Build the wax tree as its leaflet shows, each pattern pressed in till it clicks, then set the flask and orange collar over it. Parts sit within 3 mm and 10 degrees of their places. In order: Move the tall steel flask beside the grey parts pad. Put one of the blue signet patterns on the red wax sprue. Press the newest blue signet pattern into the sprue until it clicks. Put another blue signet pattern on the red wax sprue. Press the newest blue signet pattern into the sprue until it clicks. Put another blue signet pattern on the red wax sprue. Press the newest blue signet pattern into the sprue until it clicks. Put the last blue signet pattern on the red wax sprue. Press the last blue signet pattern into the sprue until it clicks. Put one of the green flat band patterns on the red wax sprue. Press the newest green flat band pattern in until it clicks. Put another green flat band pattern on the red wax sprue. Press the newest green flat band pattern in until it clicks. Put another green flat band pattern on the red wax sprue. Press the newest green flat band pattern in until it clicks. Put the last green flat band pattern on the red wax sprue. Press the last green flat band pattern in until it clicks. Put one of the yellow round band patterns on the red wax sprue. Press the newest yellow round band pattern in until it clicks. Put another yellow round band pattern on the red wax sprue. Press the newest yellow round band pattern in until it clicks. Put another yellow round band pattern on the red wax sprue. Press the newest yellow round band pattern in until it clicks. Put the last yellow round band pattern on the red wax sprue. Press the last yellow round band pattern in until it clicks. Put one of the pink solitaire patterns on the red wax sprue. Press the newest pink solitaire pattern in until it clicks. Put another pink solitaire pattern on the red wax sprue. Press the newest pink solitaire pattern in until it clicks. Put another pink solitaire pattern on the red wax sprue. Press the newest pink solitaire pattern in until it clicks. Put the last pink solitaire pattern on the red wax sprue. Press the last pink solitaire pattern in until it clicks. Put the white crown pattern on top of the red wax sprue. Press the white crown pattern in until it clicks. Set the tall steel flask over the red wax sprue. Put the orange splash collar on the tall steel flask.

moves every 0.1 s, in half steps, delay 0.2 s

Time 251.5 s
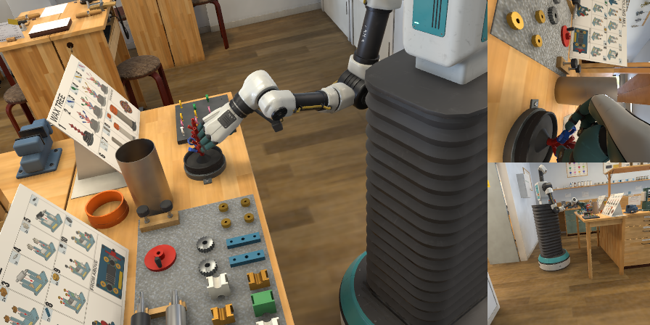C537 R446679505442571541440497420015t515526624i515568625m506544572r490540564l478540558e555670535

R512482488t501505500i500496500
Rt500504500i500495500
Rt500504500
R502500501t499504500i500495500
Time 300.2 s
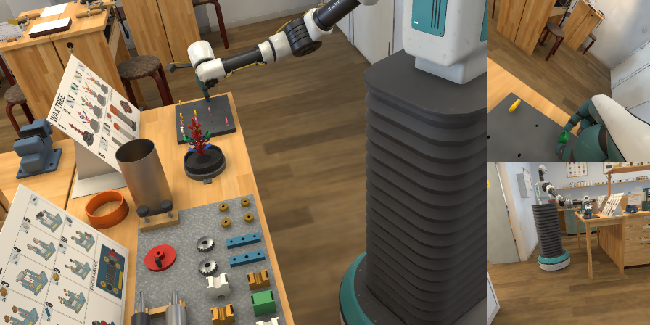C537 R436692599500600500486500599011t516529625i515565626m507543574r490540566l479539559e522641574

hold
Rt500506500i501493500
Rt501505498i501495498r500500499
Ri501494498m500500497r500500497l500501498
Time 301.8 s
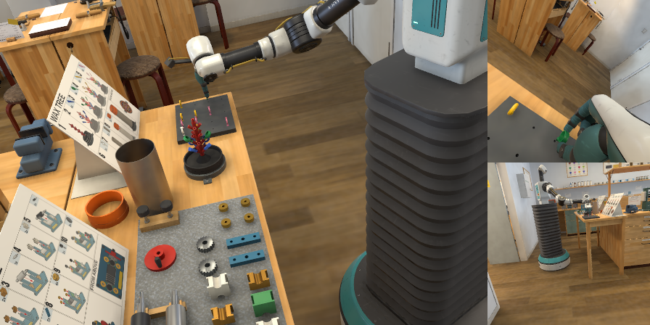C537 R436687599500600500486500599007t515531625i515562626m507544569r490542561l478540555e522640576

R465414442502482492500
R467424415503474490500
R472436395504468489500
R480448385507464488500
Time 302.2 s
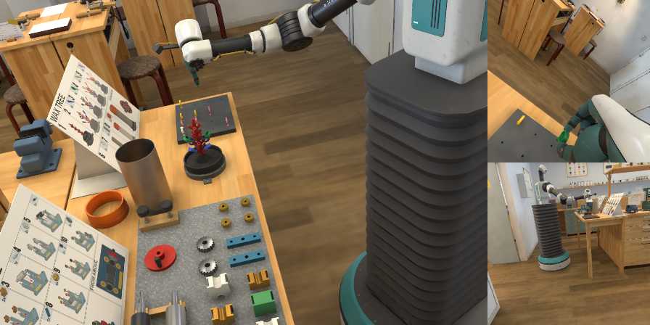C537 R430671593502600501480499598007t515531625i515562626m507544569r490542561l478540555e515636571

R486460380508460486500
R491466375511456486500
R498470375511454486500
R504474374513454487500
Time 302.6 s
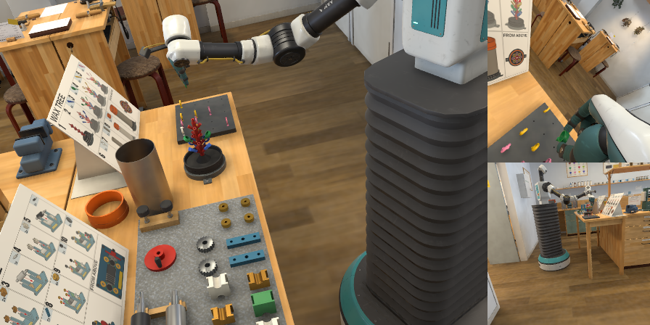C537 R425660570510599507456498590007t515531625i515562626m507544569r490542561l478540555e508638553

R508474374515452486500
R513476374517450487500
R517478375520448486500
R520480374522446487500
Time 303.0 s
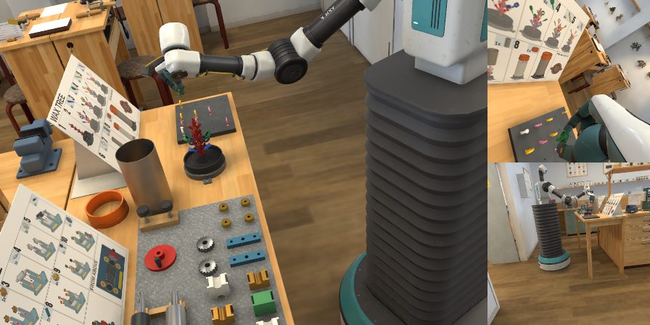C537 R425655544516596521429496570007t515531625i515562626m507544569r490542561l478540555e507641533

R525484377524444487500
R531490379528442489500
R538500387532442489500
R542516399536444491500
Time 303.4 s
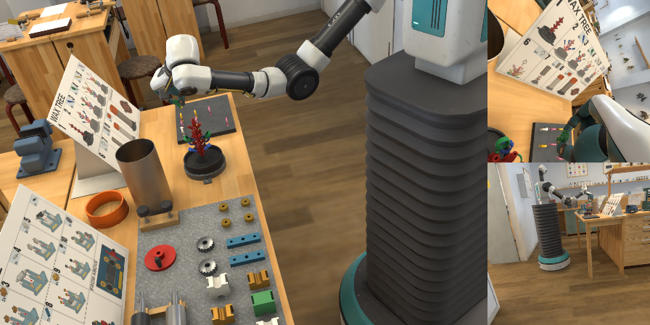C537 R429651516511589545405496531007t515531625i515562626m507544569r490542561l478540555e515644509

R546544420534452495500
R545568445531460495500
R533576480520474498500
R520568505
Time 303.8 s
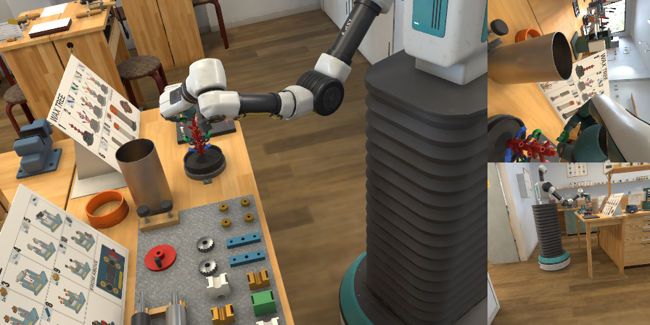C537 R436655499497576564400498497007t515531625i515562626m507544569r490542561l478540555e526650499

R510550515500498500500
R504530512
R503512507
hold
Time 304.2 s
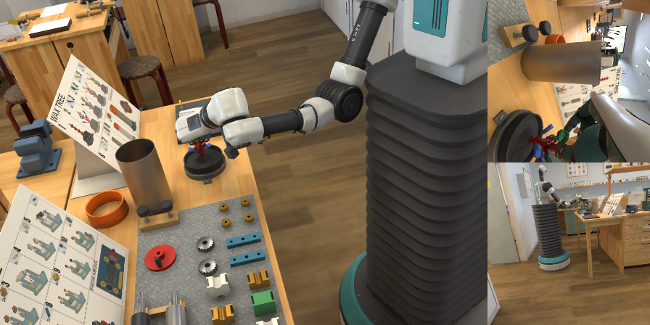C537 R440668498490570570401500485007t515531625i515562626m507544569r490542561l478540555e536657501

hold
hold
hold
R500498504501504503500
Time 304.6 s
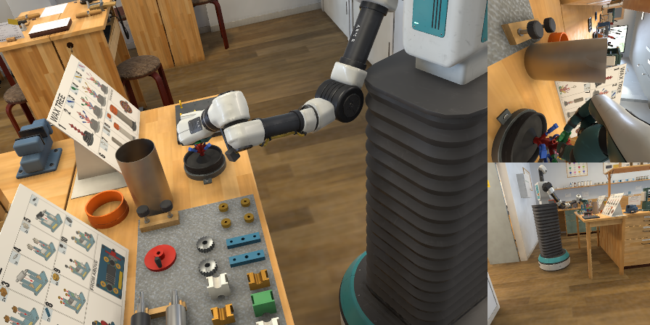C537 R440670498490571570401500485007t515531625i515562626m507544569r490542561l478540555e536657502

R500500507501506503500
R500502507501504503500
R502502508
R502504508
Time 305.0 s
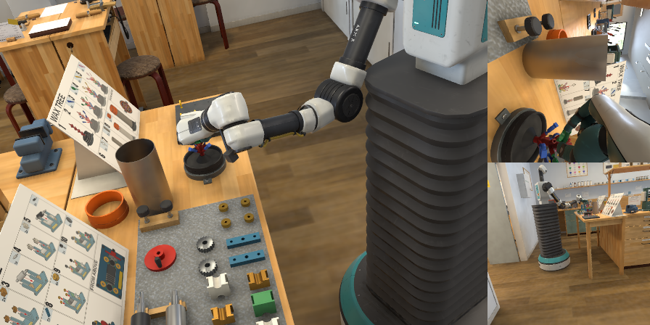C537 R440671499491570570401499488007t515531625i515562626m507544569r490542561l478540555e536657503

R503504507
R501504505
hold
R502498501
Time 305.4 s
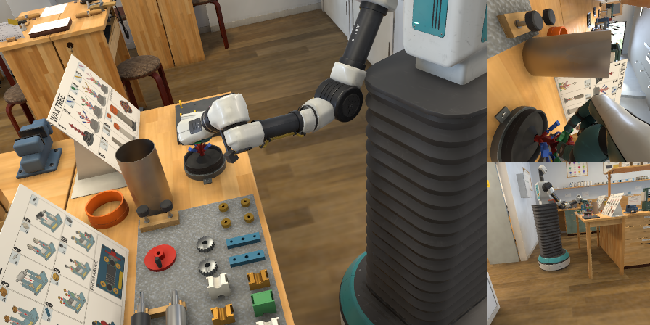C537 R440672501491570571401499488007t515531625i515562626m507544569r490542561l478540555e536658504

hold
hold
R502498504t502509498i501492497m500500499r500500499
R502500504m500500498l500500499
R502500504t500503499i500498499m500500499
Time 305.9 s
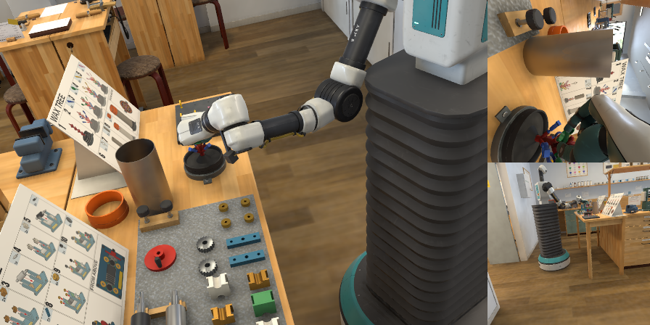C537 R439673501491570571401499488007t515531625i515562626m507544569r490542561l478540555e536658505

Rt499499500i500502501m500500501r500500501l500500501
Rt499496500i500504501r500500501l500500501
Rt500495500i500505500
Rt500496500
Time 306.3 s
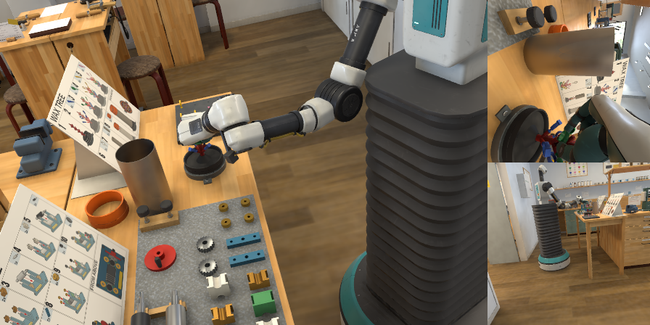C537 R439674502491570571401499488008t516530625i515563626m507544568r490541560l478540554e536659505

Rt500499500m500500502r500500502l500500501
Rm500499503l500500502
R504494498m499499503
R503488490500498500500m499500502r500500502l500500502
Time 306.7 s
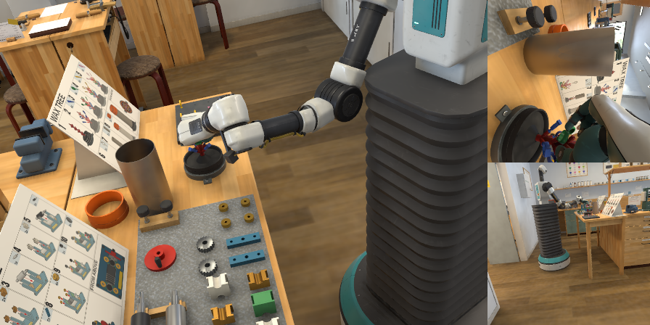C537 R439674502491570571401499488015t515526625i515568626m507544570r490541562l478540556e536659505

R505480484499496497500t499506500i500494500m499501503r500499503l501499503
R506480483m500501502
R507484485t500506500i500494500
R504490493500498500500t500505500i500494500
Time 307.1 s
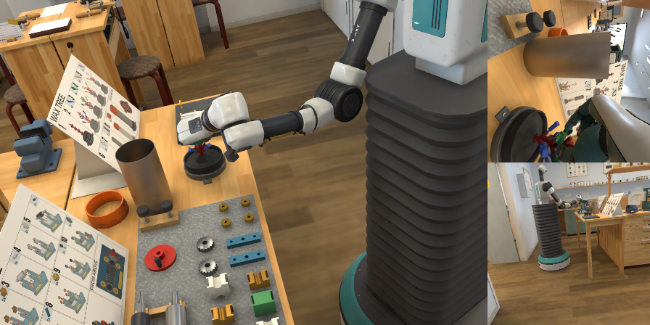C537 R440671500490571570401500486008t515530625i515564626m506543574r490541566l479539559e536658503

R503494499t500505500i500494500
R502498501t500505500i501493500
R502500501t500505500i501493500
Rt500505499i501494499
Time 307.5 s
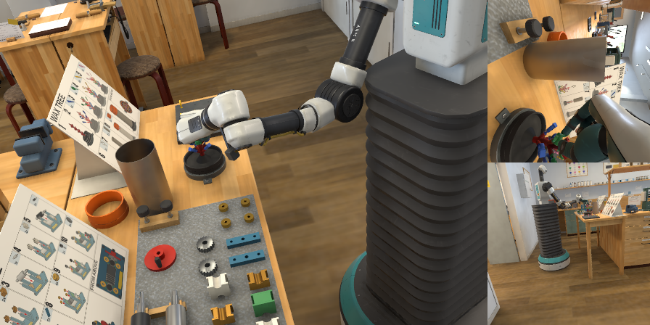C537 R440670499490571570401500486000t515536625i516557626m506544574r490540566l479539560e536657503

R503500502t500505500
R502500504t500504499i501495499l500500499
R503502507t501507497i502491497m500500498r500500498l500500498
R501506510t500506498i501492498m500500497r500500497l500500497
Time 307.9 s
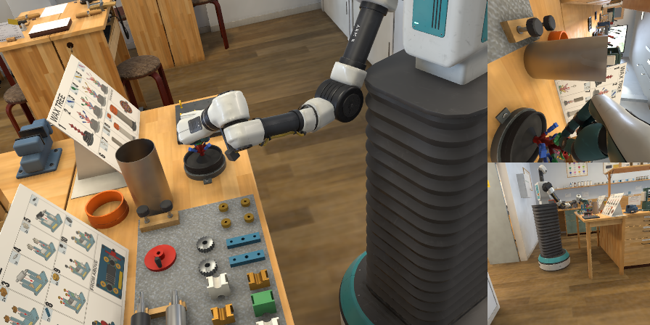C537 R440671499490571570401500486000t515540625i517552626m506544574r490540566l479539560e536658503

R500510512t501507498i501492498m500500497
R502512513m500500497r500500497l501500498
R502514515m500500497l501501498
R501514514i501493497m500500497r499500497l500501498
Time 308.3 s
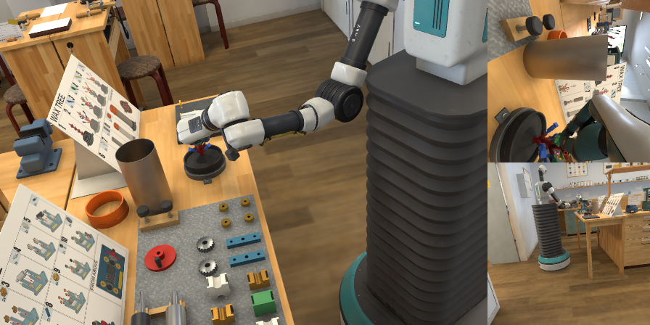C537 R439671500489571570401499485000t515540624i517549625m506544571r491540563l479539557e536658504

R502514513
hold
Ri501495498m500500499r500501499l500500499
hold
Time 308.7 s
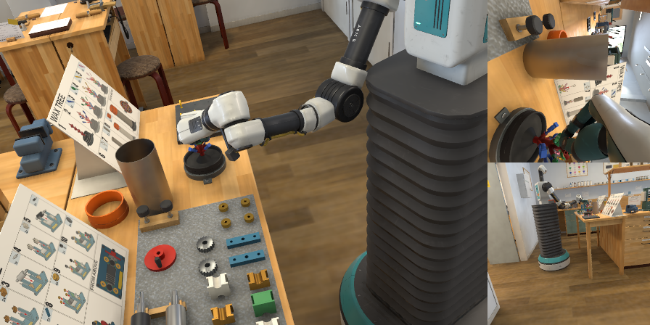C537 R439671500489571570401499485000t514540625i517548625m506544567r490541560l478540554e536658505

R502508508m500500501r500501501l501500500
R504498498m500500502r500500502l501499502
R506486490t501506498i500497499m500500502l500500502
R508476486t501498499i499507501m500500503r500500502l500500502
R510456487t501490500i497519503m500500505r500499503l500500502
R515434495497502501500t501488500i498519502m500500505r500499503
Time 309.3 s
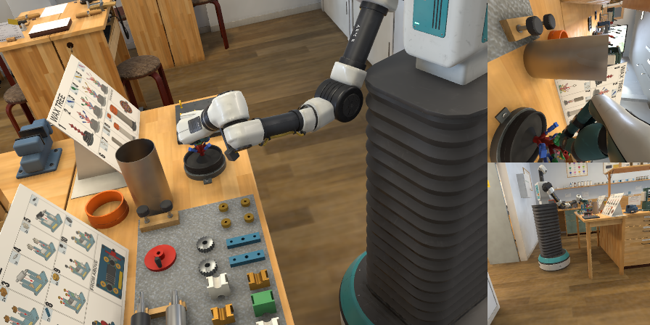C537 R440671500490571570401500486000t514540625i518547624m506544569r490541561l479540556e536658503

R513420522492512502500i498518501r500499503l500500502
R504420563481526505500r500500502
R494440599470540508500i500503499
R488470617466550510500l501499501
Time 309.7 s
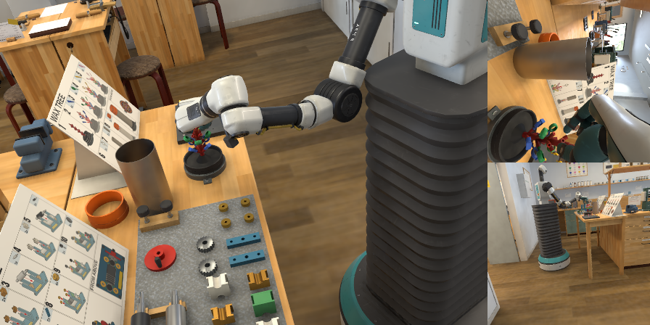C537 R442659500491572569401499489010t515528625i515564627m506544574r490540565l478540558e534656501

R486494620465556512500i500499499
R486510613467558513500
R484518607471558513500
R485526606473560514500
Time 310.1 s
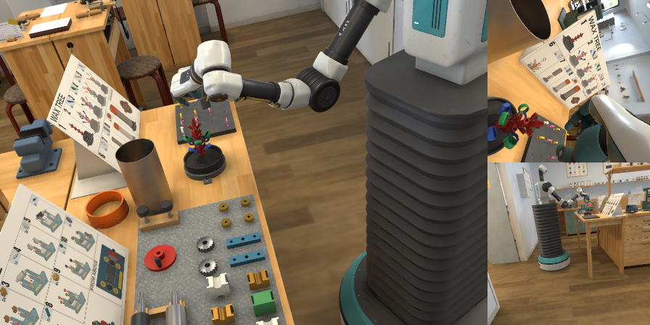C537 R440653522506586550403494523014t515527625i515567626m506544575r490540566l479539559e522654518

R486530601475560515500
R485534598478562517500
R483538597480562518500
R485542594481562519500
